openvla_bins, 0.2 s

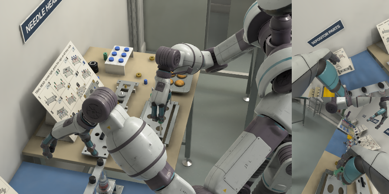R 64 80 1767, 0 77 64, -41 59 -70, 10, tips 20 42 153, 34 73 154, 8 73 154. L -239 176 1344, 3 77 64, 100 2 -7, 119, tips 21 14 152, 30 -130 154, 6 -130 154. Base. Camera 1349, -3 -77 -64

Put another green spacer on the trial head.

128 135 134 128 128 128 0 128 128 128 128 128 128 128 128 128 128 128 128 128 128 128 255 128 128 128 128 128 128 128 128 128 128 128 128
